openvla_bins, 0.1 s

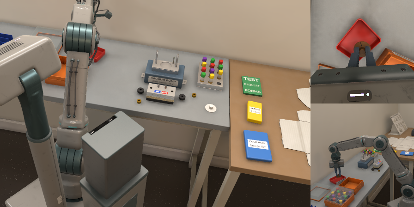R -288 -253 1456, -9 71 70, 37 67 -64, 15. Base. Camera 931, 9 -70 -70

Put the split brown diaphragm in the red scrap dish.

128 131 133 128 128 128 25 128 128 128
